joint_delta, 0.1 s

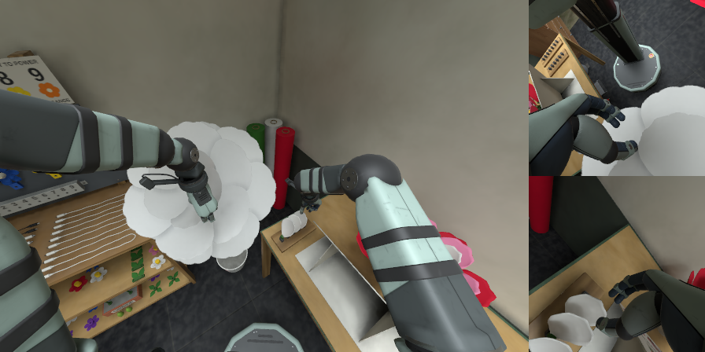R joints 111 -6 16 76 35 -23 50, 571 -159 189, -16 24 -96, 51 -81 -29, 31, tips 12 17 104, 20 61 105, 5 61 105, -8 34 55. L joints 161 0 3 117 -7 -46 -129, 421 194 397, 39 32 -86, 62 60 51, 31, tips 13 -18 104, 20 -61 106, 5 -61 105, -8 -34 55. Torso joints 840. Base. Camera 137 3 826, 71 2 -71, 3 -100 0

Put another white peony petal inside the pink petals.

R477506489481480515480491t500505500i500495500m500496500r500500500 L499500500499500500500501t500500500i500500500m500500500r500500500 B500500500
